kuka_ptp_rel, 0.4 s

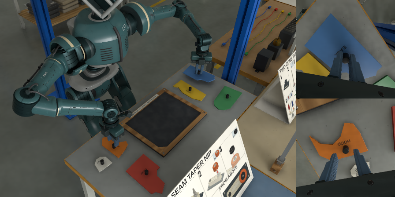R joints 105 63 -123 124 -95 70 -27, 359 -265 54, -1 0 -100, 100 -6 -1, 35. L joints 23 81 -33 114 79 -84 -24, 360 406 51, 1 0 -100, 80 60 1, 15. Torso joints 382. Base. Camera 975 -751 1072, -47 54 -70, 75 66 2

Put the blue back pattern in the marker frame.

L: PTP_REL {A1 0.76, A2 -0.06, A3 0.45, A4 0.72, A5 0.45, A6 -1.22, A7 0.37}
L: GRIP(0.0)
